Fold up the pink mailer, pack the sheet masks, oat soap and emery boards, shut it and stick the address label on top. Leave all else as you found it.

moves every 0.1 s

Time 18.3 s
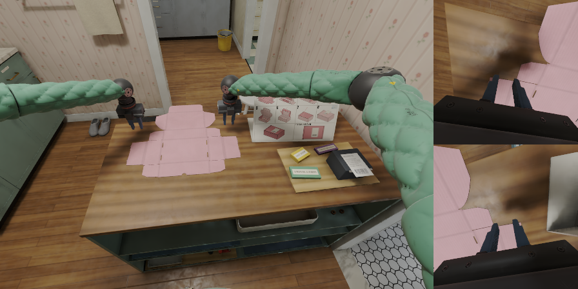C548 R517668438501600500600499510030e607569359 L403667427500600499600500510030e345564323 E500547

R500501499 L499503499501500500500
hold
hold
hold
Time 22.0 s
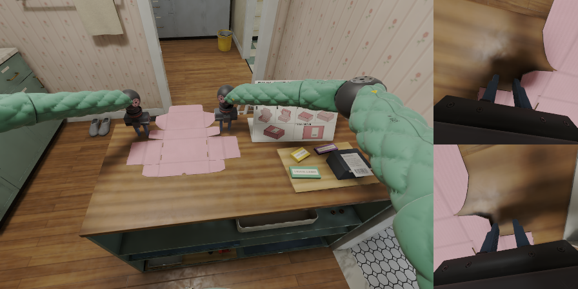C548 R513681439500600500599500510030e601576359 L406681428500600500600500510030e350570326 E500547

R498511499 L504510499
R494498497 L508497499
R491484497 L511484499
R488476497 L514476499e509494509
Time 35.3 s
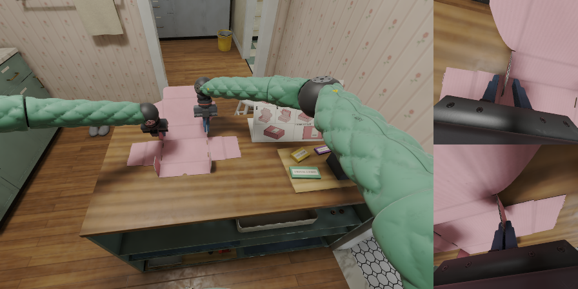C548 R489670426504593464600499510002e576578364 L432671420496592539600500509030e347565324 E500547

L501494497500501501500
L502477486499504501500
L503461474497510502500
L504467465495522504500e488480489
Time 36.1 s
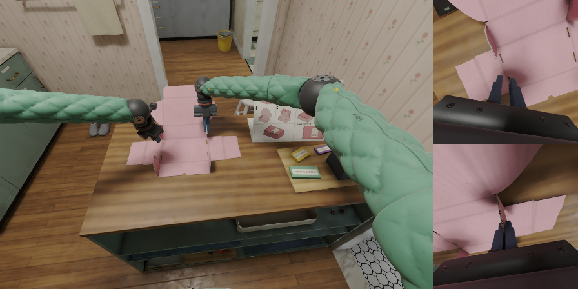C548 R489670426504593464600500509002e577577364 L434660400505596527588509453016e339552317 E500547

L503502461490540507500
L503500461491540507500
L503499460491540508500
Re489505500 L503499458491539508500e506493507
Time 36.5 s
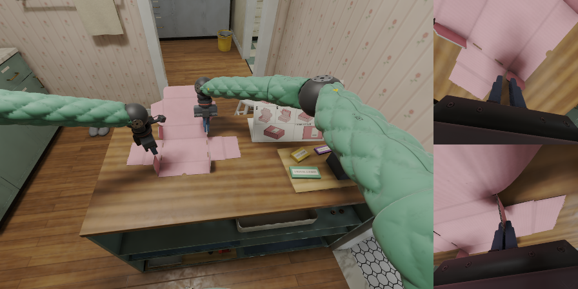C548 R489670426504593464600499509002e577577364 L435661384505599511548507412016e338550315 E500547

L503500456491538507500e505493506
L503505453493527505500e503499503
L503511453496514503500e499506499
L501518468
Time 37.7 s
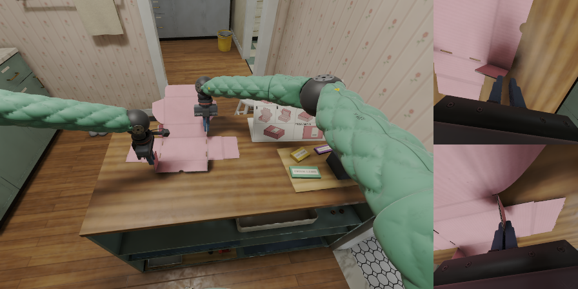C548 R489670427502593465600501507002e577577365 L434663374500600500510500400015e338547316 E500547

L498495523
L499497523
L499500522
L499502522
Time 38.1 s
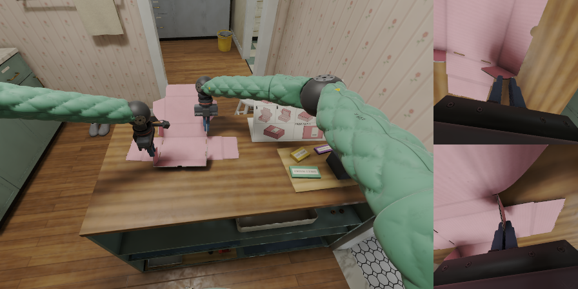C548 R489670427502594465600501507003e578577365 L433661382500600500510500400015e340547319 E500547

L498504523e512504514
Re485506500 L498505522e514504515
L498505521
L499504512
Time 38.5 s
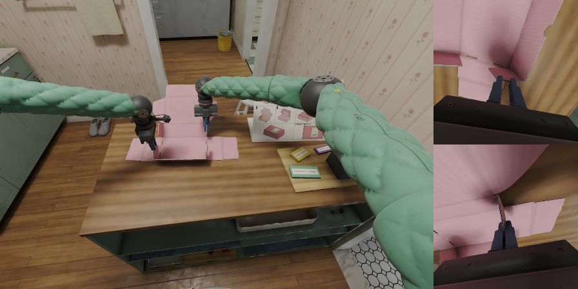C548 R489670427502593465600501507003e577577364 L432662392500600500510500400015e344547322 E500547

hold
hold
hold
R502500493508497499500 L500500508500504500500
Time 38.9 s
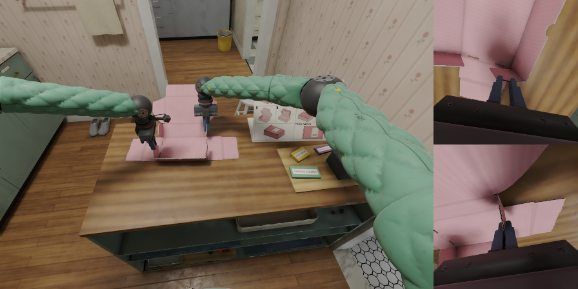C548 R489670426502593465600501507003e578577364 L432663392500600501510500400016e344547322 E500547

R502502490517498499500 L498500517500507500500
R503505487527498499500 L499500514
R503506486532498498500 L501500505
R502508484535498499500 L501501504
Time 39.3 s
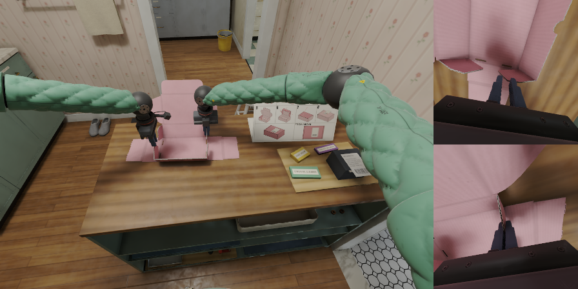C548 R489672422501600504600499507003e591570363 L431663398501600500504500400016e345548324 E500547

R502510485533498499500 L500503508
R501511487531498498500 L499506513
R501511490527499498500 L499509515e514508514
R501509493520499498500 L500511515e515509515
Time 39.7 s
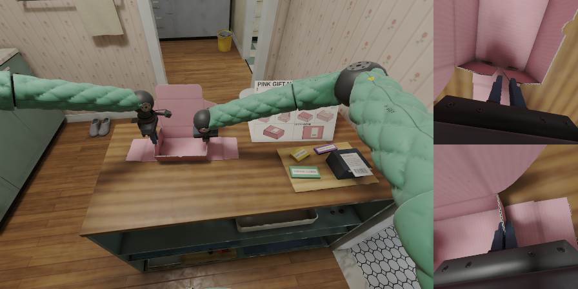C548 R489676418500591541600498506003e597567363 L431664403501600500504500400016e348549327 E500547

R501506495513499498500 L501512513e515509515
L501512510e513511512
R501501497502499497500 L500510505e510511509
L500507500
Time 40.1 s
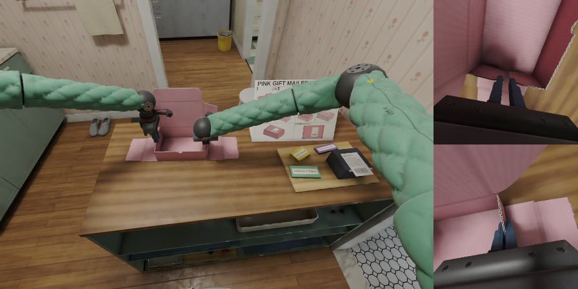C548 R489676417499585552600498506003e598568362 L431668408501600500504500400014e351550330 E500547

R501501498499499497528
hold
R501501499
R502499500500500498500
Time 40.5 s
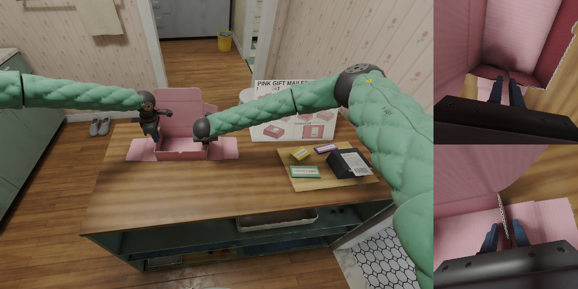C548 R489677417500585552600496507031e597568363 L431667408501600501504501400015e351550330 E500547

R502495498
R503481489499500499500
R505466480498500500500
R514464480492501500500
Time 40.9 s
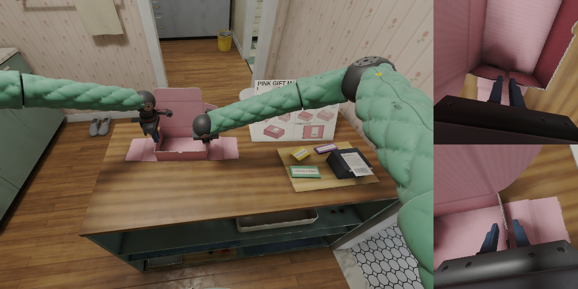C548 R490668412500587550600496507031e600563362 L431667408501600501504501400015e351550330 E500547

R524475487486502500500
R530486495482502501500
R531493500481501501470
R533496502481502501500
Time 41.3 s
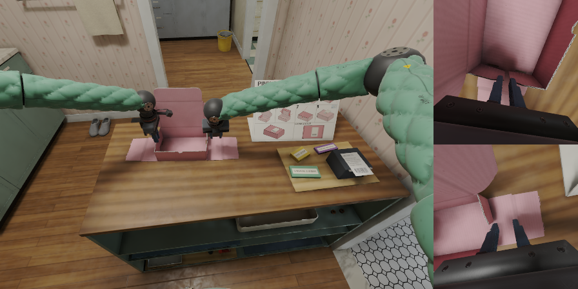C548 R502663410501596527600497506031e610557360 L430667408501600501504501400015e351550330 E500547

R532497501482502501500
R536501501482502501500
R540506501483501501500
R542516500488501501500
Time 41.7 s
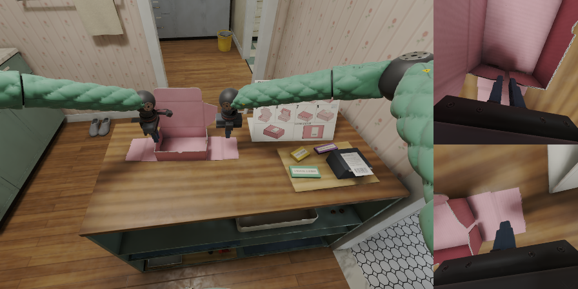C548 R514664411500600506600499504000e619558356 L430667408501600501504501400015e351550330 E500547

R542526500494501500500
R537532500
R528530500e504517496
R518527499
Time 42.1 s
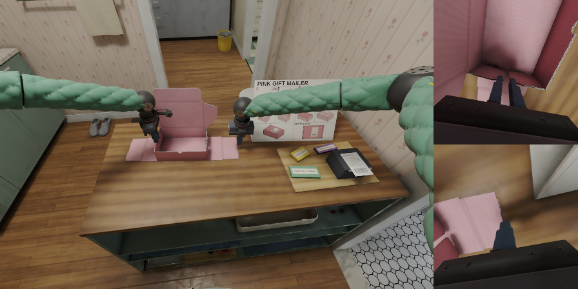C548 R530678412500600500600500503000e626565352 L430668408501600501504501400015e350551330 E500547

R508520500
R503513499500500500500
hold
hold
R500498499
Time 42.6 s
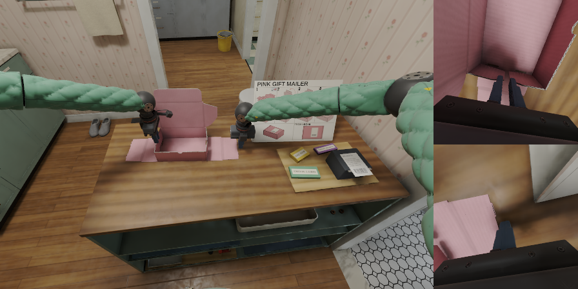C548 R531683412500600501600500503000e626568351 L430668408501600501504501400015e351551330 E500547

hold
hold
hold
R500498499
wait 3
R499502498
R497505497
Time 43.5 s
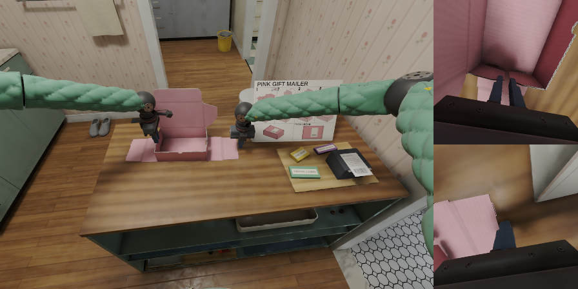C548 R531683412500600501600500503000e626568352 L430668408501600501504501400015e351551330 E500547

R495505497499500500500
R495501498
R495499498
R498497499
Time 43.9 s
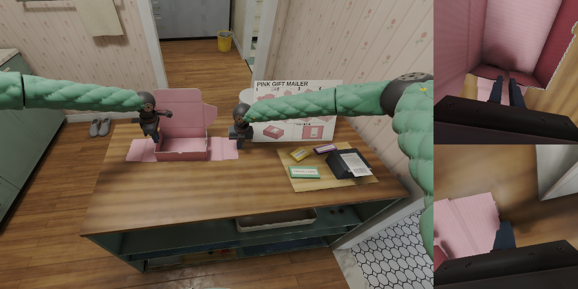C548 R529684411501600500600499503000e624569352 L430668408501600501504501400015e350551330 E500547

R498493499
R498488499
R496483499
R493479499
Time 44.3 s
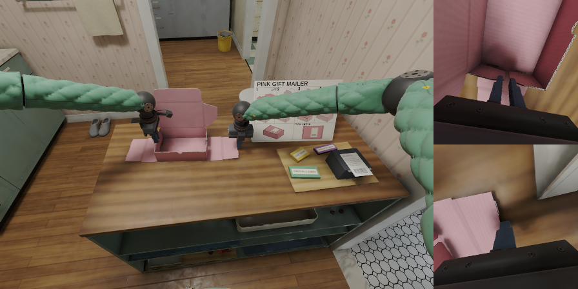C548 R529680411501600500600499503000e625567352 L430668408501600501504501400015e350551330 E500547

R489477499
R487478498
R484479498
R481480499
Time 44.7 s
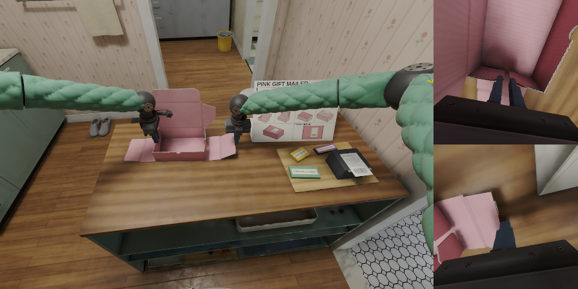C548 R525673411501600500600499503000e624563353 L430668408501600501504501400015e350551330 E500547

R478484499
R477491498e481499509
R478499498
R480506498500499501530
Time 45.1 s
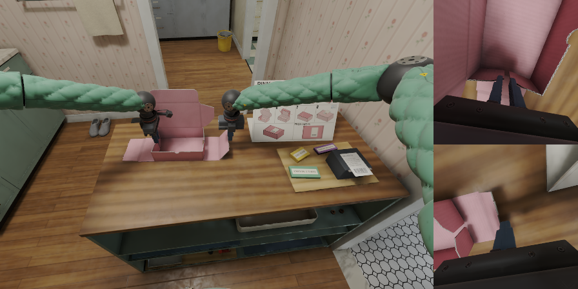C548 R516668411501600500600499503000e618561356 L430668408501600501504501400015e350551330 E500547

R488511498
R499513498500500501540
R510509499501500500540
R516503499501500500532
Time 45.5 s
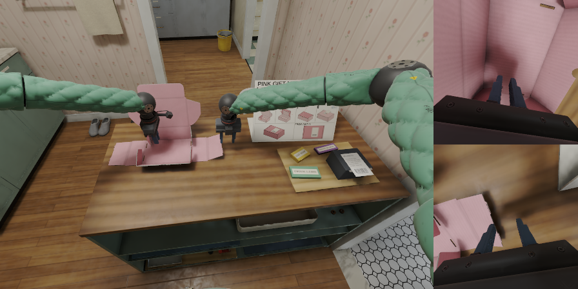C548 R515673410501600500600499503053e617563356 L430670408501600500504500400016e351551330 E500547

R513498499 L502497498
hold
hold
R500500499
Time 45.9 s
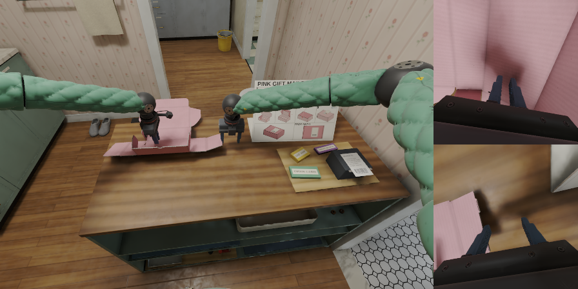C548 R518672410500600500600500503066e619563355 L430669408501600500504500400016e351551330 E500547

hold
hold
R502499499
hold
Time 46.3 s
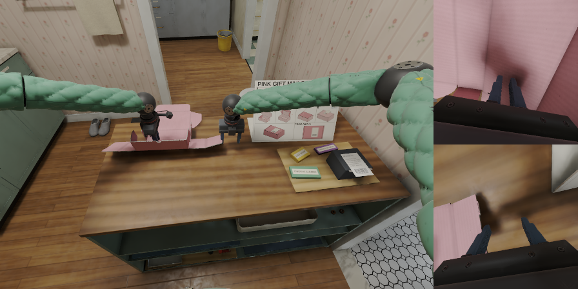C548 R518673410500600500600500503066e619563355 L431670408501600500504500400016e351551330 E500547

hold
R501499499
hold
hold
R505499499
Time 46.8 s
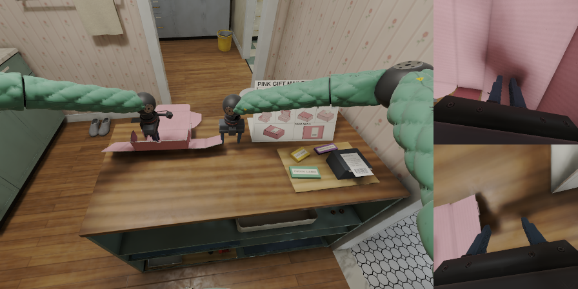C548 R518673410500600500600500503066e619563355 L430670408501600500504500400016e351551330 E500547

R508499499500500500460 L501500499
R504502498500499501460 L501506497500499501500
R496505496500499501460 L501513496500498501500
R492507496500499500460 L501517494
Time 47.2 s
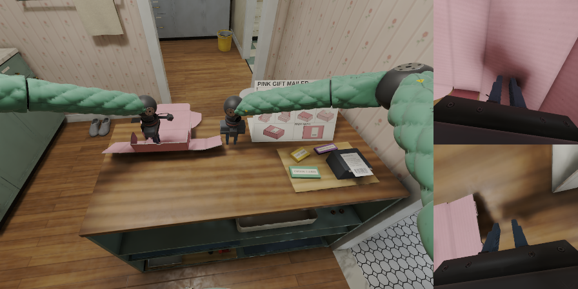C548 R518675409500600500600500504026e620564354 L430673407500600500505500400016e351552330 E500547

R491507496500499500500 L501517493500499500500
R490508496500499500500 L501516494
R491507496500499500500 L501514495
R494505496500499500500 L501513496
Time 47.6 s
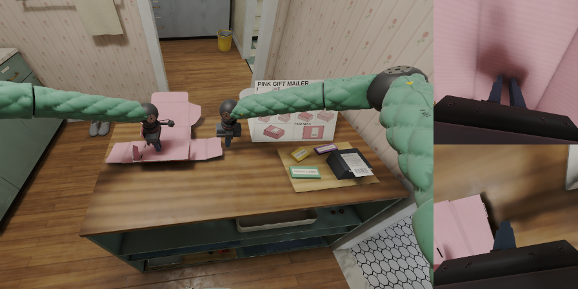C548 R515678408500600500600500506000e617567356 L431680405500600500506500400016e352557331 E500547

R497503497500499500500 L501511497
L501507499
L501504499
R500498499
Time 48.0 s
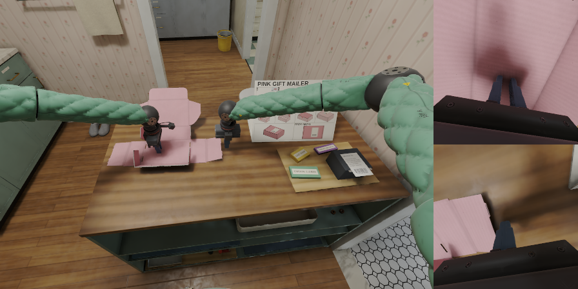C548 R514679408500600500600500507000e615567356 L431683405500600500506500400016e353559331 E500547

R500499499
hold
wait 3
R500498499
hold
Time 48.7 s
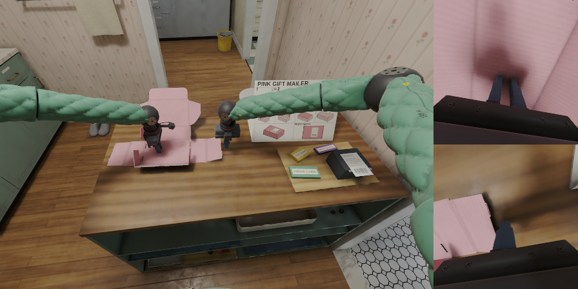C548 R513679408500600500600500507000e615568356 L431683405500600500506500400016e353559332 E500547

hold
R501498499
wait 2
R486487509494500500530
R471476519488500500500
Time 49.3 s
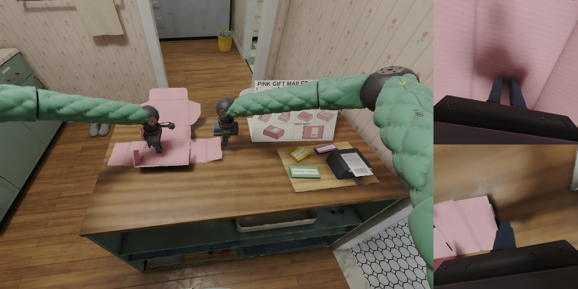C548 R511677410500600497600500507000e613567357 L431683405500600500506500400016e352559332 E500547

R462469525485500499500
R463471523485500499500
R462469524485500499500
R462472523485500499500
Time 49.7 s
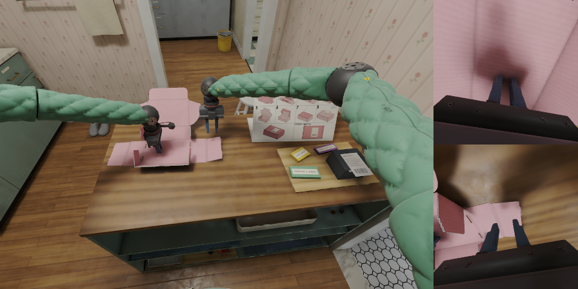C548 R496665420502597475600500507030e592568363 L431683405500600500506500400016e353559332 E500547

R460479522485500499500
R456486521486500499500
R458493517487500500500
R462496513489500500500
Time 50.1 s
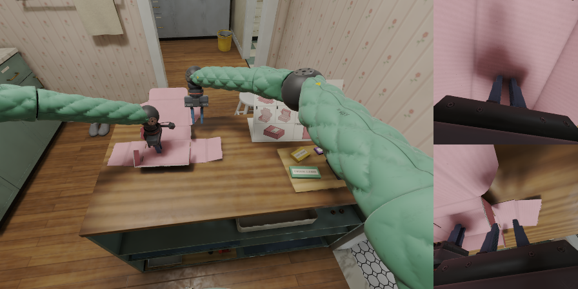C548 R476659429502588453600501506030e563573366 L431683405500600500506500400016e353559331 E500547

R470502507491500499500
R479515495494499499500
R489525486497499499500
R498526484499500500500 L501502499
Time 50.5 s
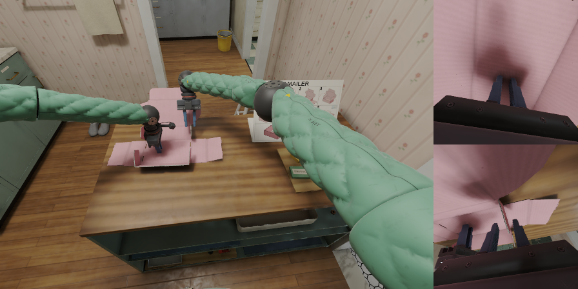C548 R469665428504584446600500507030e545580363 L432683405500600500506500400016e354559332 E500547

R501518486
R503509492
hold
hold
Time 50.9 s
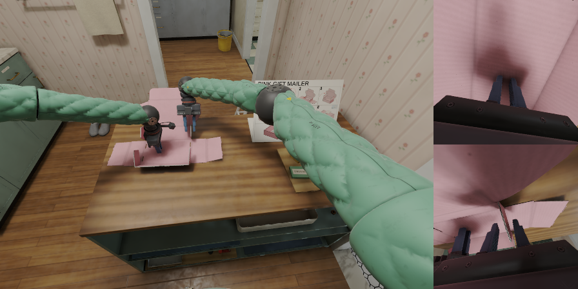C548 R468670425503584446600501507030e546583362 L431683405500600500506500400016e354559331 E500547

R501499498500500500470
hold
hold
hold
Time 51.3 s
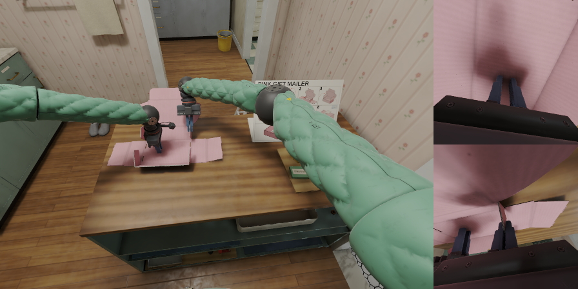C548 R468670425503584446600501507003e546583362 L432683405500600500506500400016e354559331 E500547

hold
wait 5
R501498498501500500500
R501498497504500500500
R501498496507500500500e500496501 L500496496e504501503
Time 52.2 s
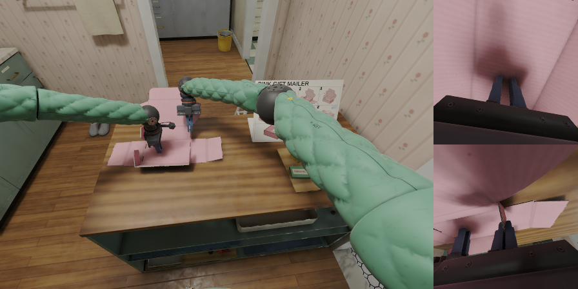C548 R468670425503585448600500507002e548583363 L431683405500600500506500400016e354559331 E500547

R502498495509500501500e508493503 L497477487e494490496
R502498494511500501500 L494457479
R502498492512500501500 L491449471
R501498492511500501500 L488454466
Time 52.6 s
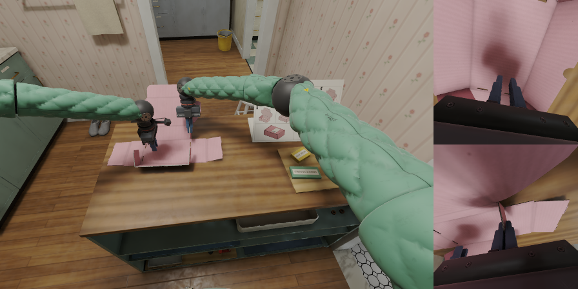C548 R468670423502592461600500507002e559576364 L429670397500600501506501400016e346551324 E500547

R501498494509500500500 L483462459
R501499496506500500500 L478473457e473487468
L472483460
R501499499 L472493470
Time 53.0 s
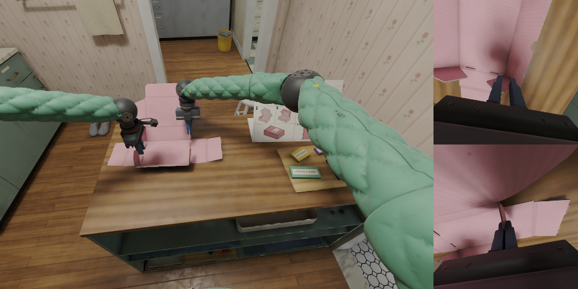C548 R468670422502595469600500507002e563574366 L421659382500600501506501400016e334545309 E500547

L473501479
L480505491
L490509501
L497510508
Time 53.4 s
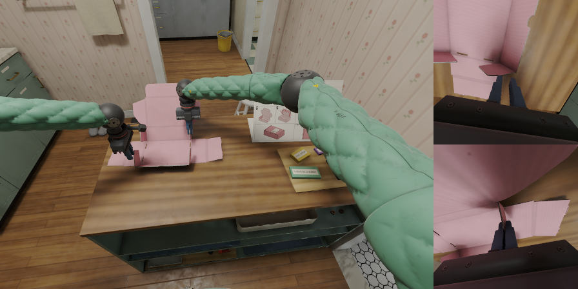C548 R469670422502595469600500507002e564574366 L412660377500600500506500400016e329547302 E500547

L501507511e511502517
L501501513
L501500516
L501500519
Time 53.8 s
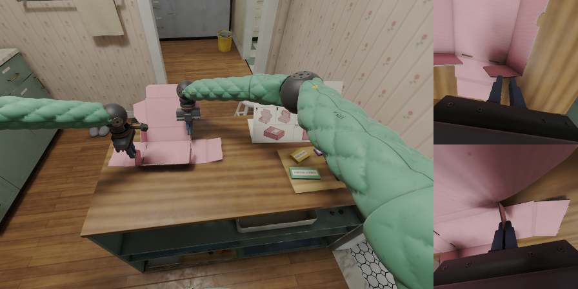C548 R469672422502595469600500507002e563575365 L412664383500600500506500400016e331548306 E500547

L501500522
L500499520
L500499511
hold
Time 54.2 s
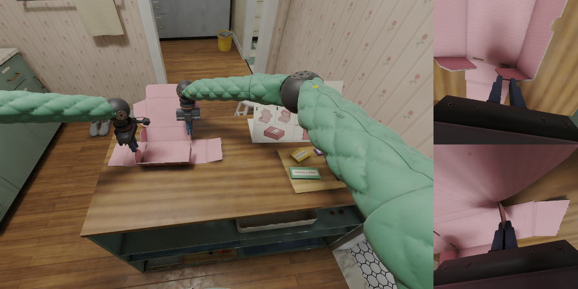C548 R469672422502595469600500507002e563575365 L411664390500600500506500400016e334548309 E500547

L501499498
hold
R501499498502500500500 L502499499
R502500496508500500500 L503499501
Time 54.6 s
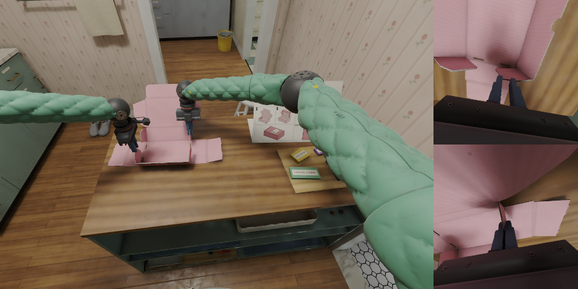C548 R469672422502595469600500507002e564575365 L411664390500600500506500400016e334549310 E500547

R502500493515500501500 L503499502
R503502490521500501500
R502503488525500501500 L502499501
R502505487526499501500 L501501505
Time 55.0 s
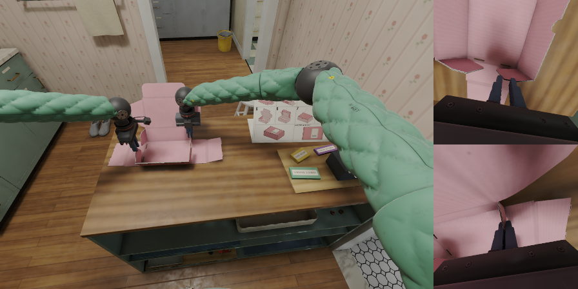C548 R469673418500600498600500506002e573567366 L412664391500600500506500400016e334549311 E500547

R501506488526499501500 L500503509
R501506490524499501500 L499505514
R501506492519500501500 L499508515
R501504494514500501500 L500510516
